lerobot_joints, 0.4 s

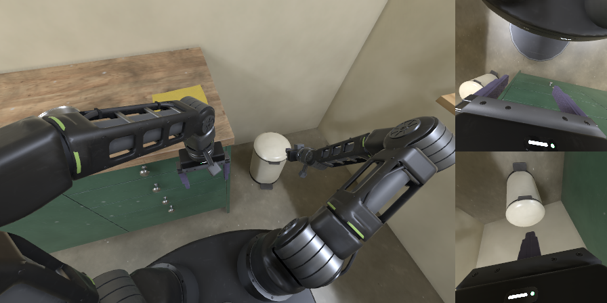R joints 64 38 20 118 -26 -21 -27, 508 -465 611, 68 -7 -73, 10 99 0, 0. L joints -55 15 -10 118 -12 63 51, 325 -30 865, -3 0 -100, 1 100 0, 110. Torso joints 406. Camera 41 -21 1404, 56 -15 -82, -26 -97 0
{"right_j1.pos": 64.2, "right_j2.pos": 38.1, "right_j3.pos": 19.9, "right_j4.pos": 117.8, "right_j5.pos": -26.0, "right_j6.pos": -20.6, "right_j7.pos": -27.3, "right_grip.pos": 0, "left_j1.pos": -54.6, "left_j2.pos": 15.2, "left_j3.pos": -10.4, "left_j4.pos": 118.1, "left_j5.pos": -11.8, "left_j6.pos": 62.6, "left_j7.pos": 50.9, "left_grip.pos": 100, "t1.pos": 406.0}

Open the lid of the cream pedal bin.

{"right_j1.pos": 64.3, "right_j2.pos": 37.2, "right_j3.pos": 20.2, "right_j4.pos": 118.1, "right_j5.pos": -25.9, "right_j6.pos": -20.1, "right_j7.pos": -26.9, "right_grip.pos": 0, "left_j1.pos": -55.3, "left_j2.pos": 14.9, "left_j3.pos": -10.9, "left_j4.pos": 117.6, "left_j5.pos": -11.6, "left_j6.pos": 63.4, "left_j7.pos": 50.8, "left_grip.pos": 100, "t1.pos": 363.2}
